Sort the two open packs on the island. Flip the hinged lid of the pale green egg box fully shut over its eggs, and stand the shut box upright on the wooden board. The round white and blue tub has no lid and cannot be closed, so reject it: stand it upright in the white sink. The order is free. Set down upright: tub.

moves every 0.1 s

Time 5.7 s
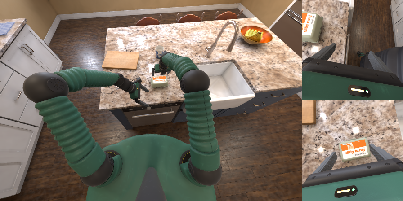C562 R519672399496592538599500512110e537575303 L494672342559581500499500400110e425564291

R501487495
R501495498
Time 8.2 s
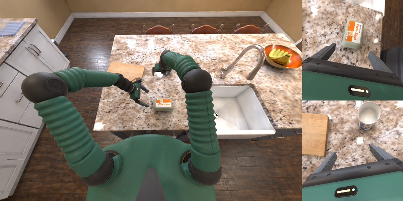C562 R519669396496593537599500512110e537573298 L494672340559581500499500400110e425563287

hold
hold
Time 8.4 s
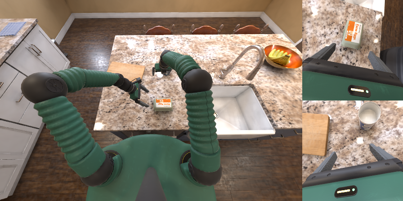C562 R519668397496593537599500512110e537573301 L494671341559581500499500400110e425563290

hold
hold
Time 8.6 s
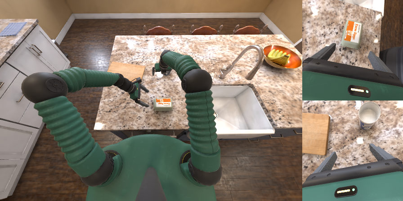C562 R519668398496593538599499512110e537573302 L494671341559581500499501400110e426563291

hold
hold
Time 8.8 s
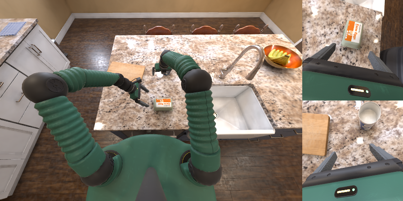C562 R519669397496593537599500512110e537573301 L494672341559581500499500400110e425563290

hold
hold
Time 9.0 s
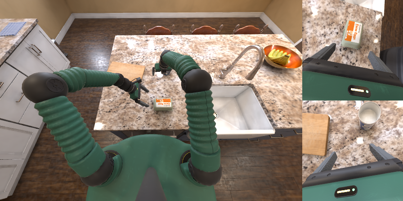C562 R519668397496593537599500512110e537573301 L494671341559581500499500400110e425563290

hold
R501499500 L502500499
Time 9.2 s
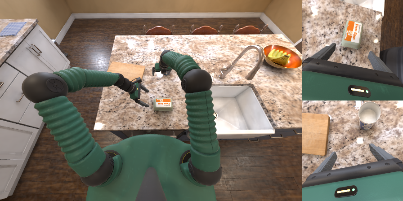C562 R519668398496593538599500512110e537573301 L494671341559581500499500400110e425563290

R505501505504501500500 L507508500
R509502509508502501500 L512518500
